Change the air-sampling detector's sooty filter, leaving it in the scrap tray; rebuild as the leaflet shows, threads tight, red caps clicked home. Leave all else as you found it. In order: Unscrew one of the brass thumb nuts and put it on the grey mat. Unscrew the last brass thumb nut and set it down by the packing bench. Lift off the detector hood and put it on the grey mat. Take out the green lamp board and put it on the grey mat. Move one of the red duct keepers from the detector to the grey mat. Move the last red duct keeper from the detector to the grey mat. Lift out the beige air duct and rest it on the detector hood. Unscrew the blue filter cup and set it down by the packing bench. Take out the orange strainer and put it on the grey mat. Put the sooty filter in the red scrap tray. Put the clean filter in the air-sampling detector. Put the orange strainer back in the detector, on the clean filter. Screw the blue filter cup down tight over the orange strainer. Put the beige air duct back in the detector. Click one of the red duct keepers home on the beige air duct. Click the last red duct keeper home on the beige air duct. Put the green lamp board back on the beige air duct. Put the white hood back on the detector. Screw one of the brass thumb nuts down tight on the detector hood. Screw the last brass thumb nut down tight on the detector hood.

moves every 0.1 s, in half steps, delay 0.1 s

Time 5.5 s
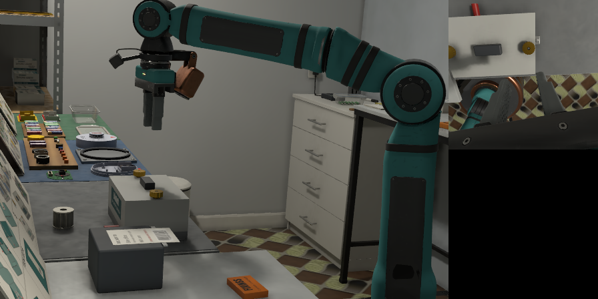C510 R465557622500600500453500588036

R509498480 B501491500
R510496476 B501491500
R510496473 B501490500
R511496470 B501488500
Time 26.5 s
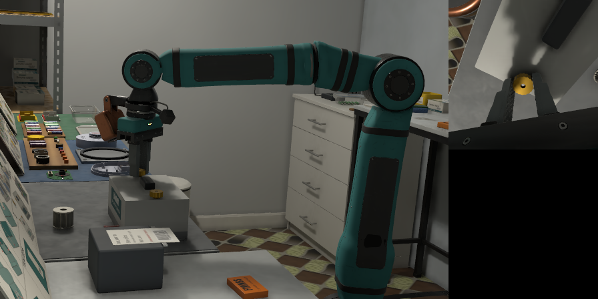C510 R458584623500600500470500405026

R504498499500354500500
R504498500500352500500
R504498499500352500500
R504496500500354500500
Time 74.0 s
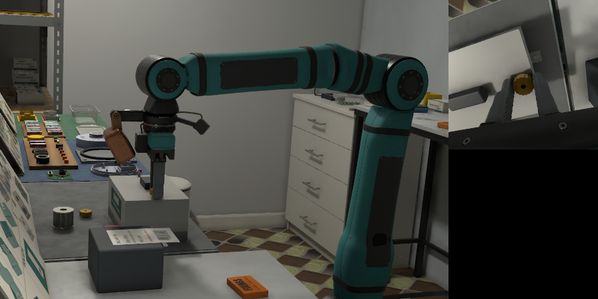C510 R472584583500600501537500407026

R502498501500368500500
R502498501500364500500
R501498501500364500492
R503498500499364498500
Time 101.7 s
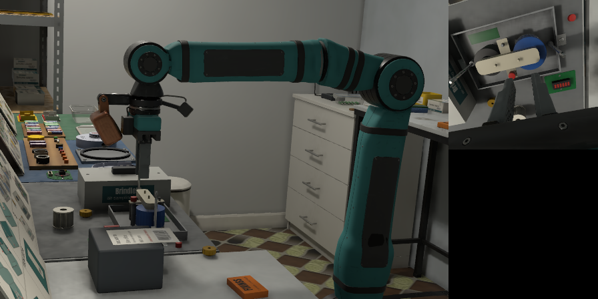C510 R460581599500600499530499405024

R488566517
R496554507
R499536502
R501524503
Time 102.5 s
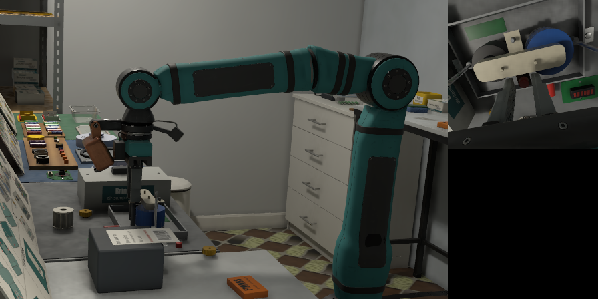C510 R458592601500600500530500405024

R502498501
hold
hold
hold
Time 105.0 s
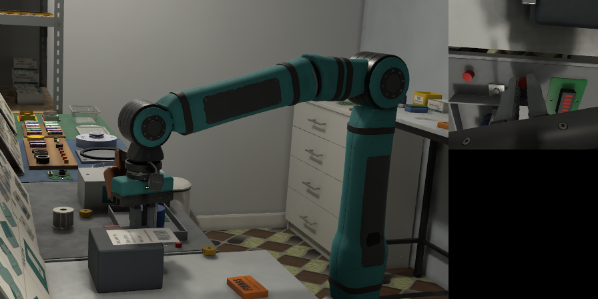C510 R466606568500600500418500443012

hold
hold
hold
hold
R502498501500500500513
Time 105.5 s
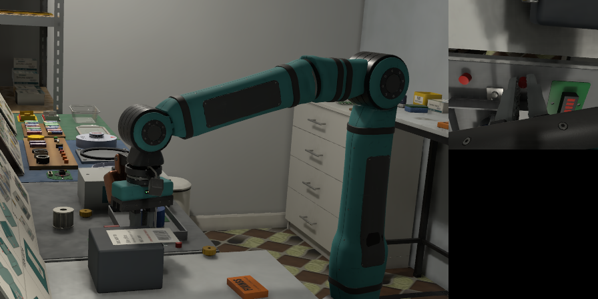C510 R466607568500600500418500443012

hold
hold
hold
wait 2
R502480501
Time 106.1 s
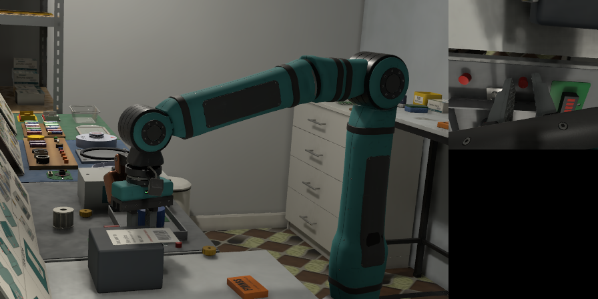C510 R466607568500600500418500443025

R502460501
R502428501
R502404504
R501384513500502500500
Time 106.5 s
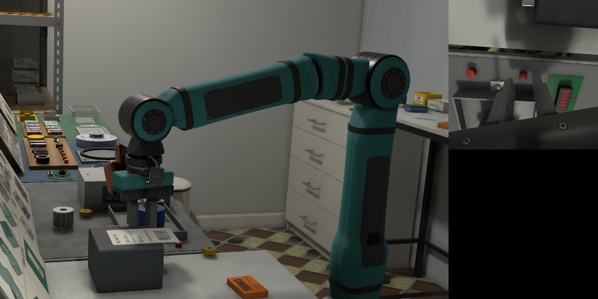C510 R466598568500600500418500443025

R499378529500506500513
R499392558500514500500
R496412587500520500500
R496444612500524500500
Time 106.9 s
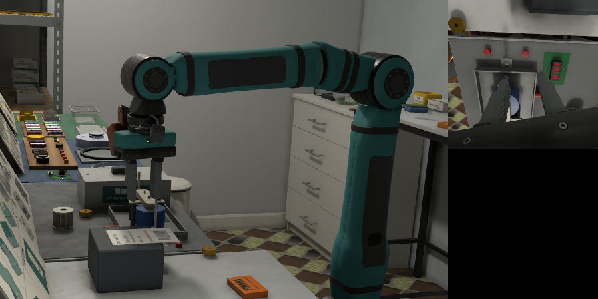C510 R466580575500600500415500448038

R494468625500526500500
R495488628500528500500
R495502623502528501500
R497526607502524501500
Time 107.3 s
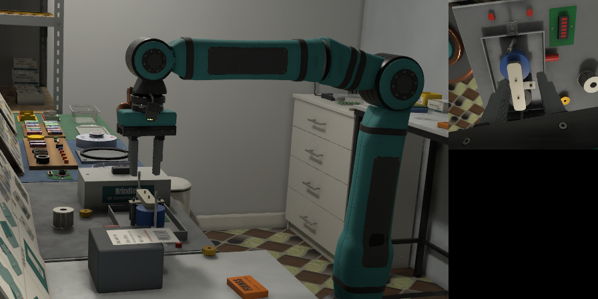C510 R464576595500600499408500462038

R497550585502518501500
R497568554
R499570527502506501500
R501558509
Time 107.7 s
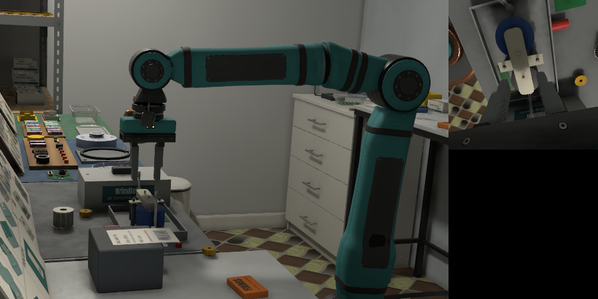C510 R464586606500600499405500469038

R503544503
R504530501
R502518501
R502510501
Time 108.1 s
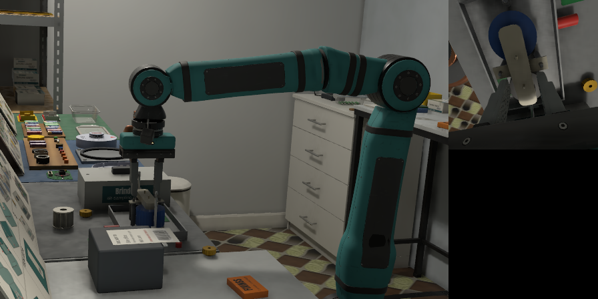C510 R464592607500600500405500470038

hold
hold
R502498501500500500463
hold
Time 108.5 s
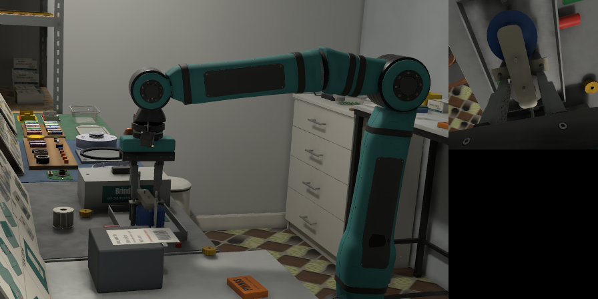C510 R464593607500600500405500470025

hold
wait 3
R502478501
R501456503
R501424515
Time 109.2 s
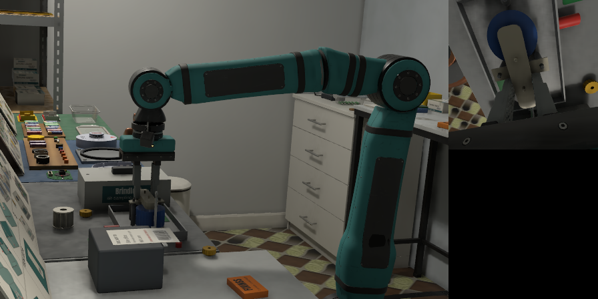C510 R464591607500600500405500470025

R502406534
R501412570
R501434603
R501464630
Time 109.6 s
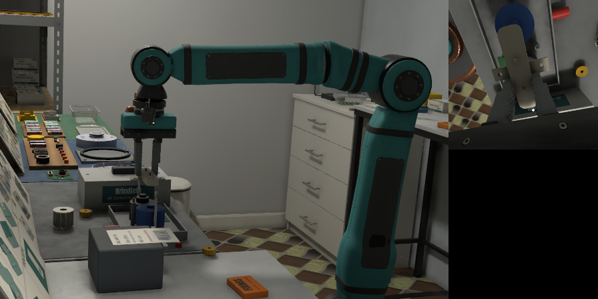C510 R464578613500600500405499470025

R501484641
R500494645
R501500643
R499512636
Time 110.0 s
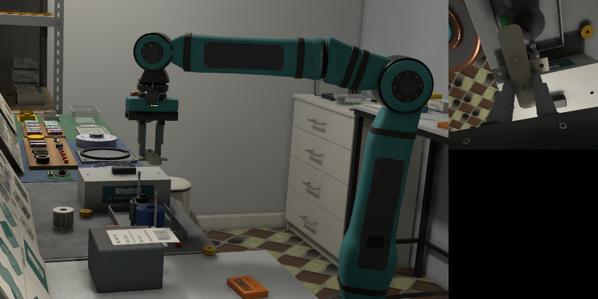C510 R463575636500600499405499470025

R499528621
R501550589
R501564555
R502562526
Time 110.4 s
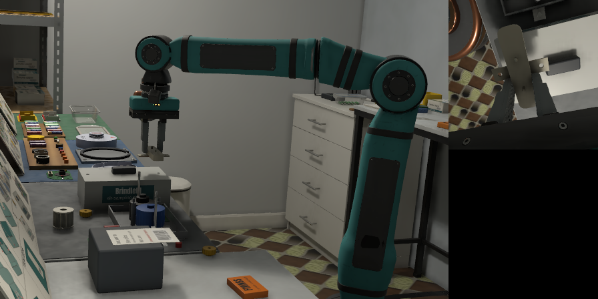C510 R463580654500600499405499470025

R501552509
R501536503
R502522501
R503512499
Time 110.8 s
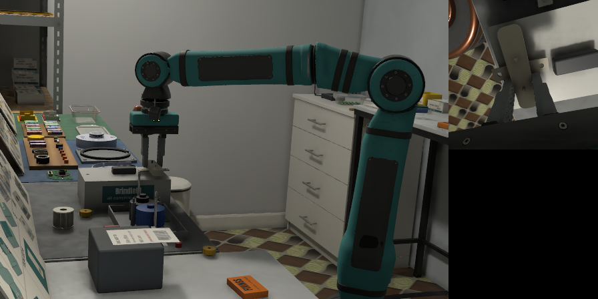C510 R463588657500600500405500470025

R503504499
hold
hold
hold
R503498499500500500513
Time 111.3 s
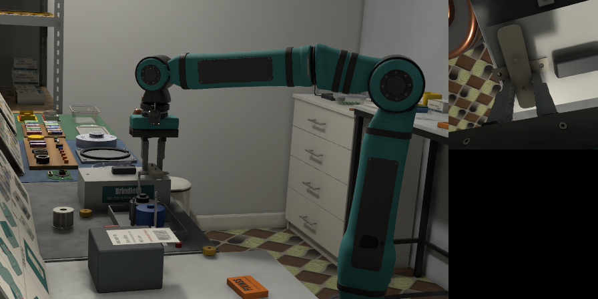C510 R463589657500600500405500470025

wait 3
R502498501
hold
hold
R503480499
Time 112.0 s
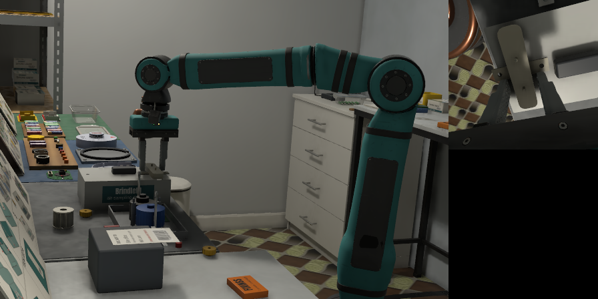C510 R463589657500600500405500470038

R503460497
R505434485500504500500
R504422468500508500500
R507436437500518500500
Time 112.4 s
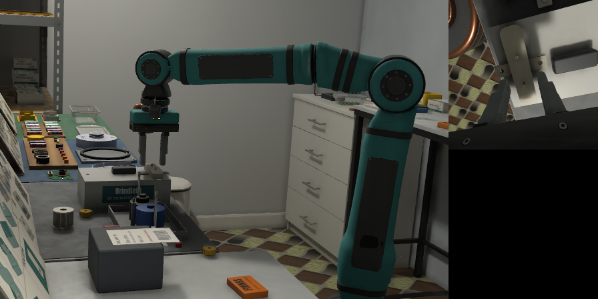C510 R463583656500600500404500471038

R509458409500526500532
R511482383500532500500
R514492368500536500500
R515496362498538500500
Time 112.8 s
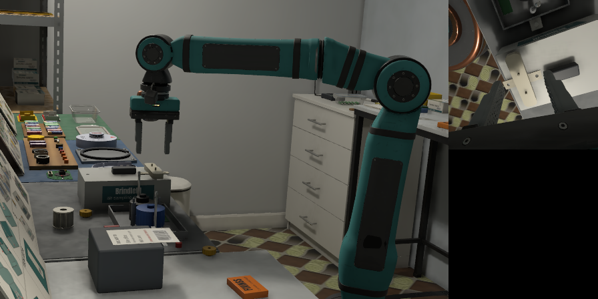C510 R464576641500600501401500485070

R514498359498540500500
R514498359498540500500
R512500358498540500500
R514504363498538500500
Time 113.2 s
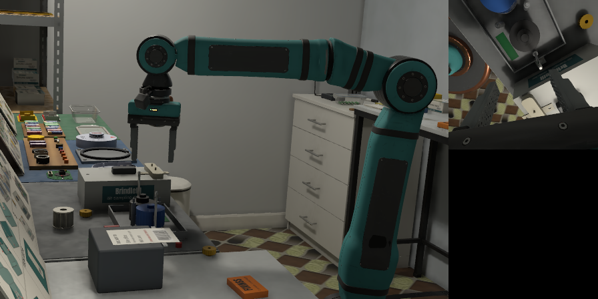C510 R466576618500600501400500507070

R513514370498536500500
R511542393498530500500
R507568419498522500500
R505584453498514499500
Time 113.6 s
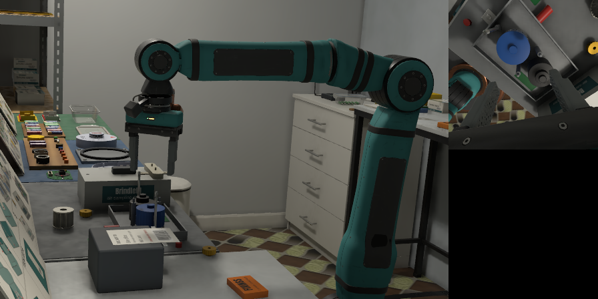C510 R468580598500600501404500527070

R504582478
R502568493
R502550499
R503532501
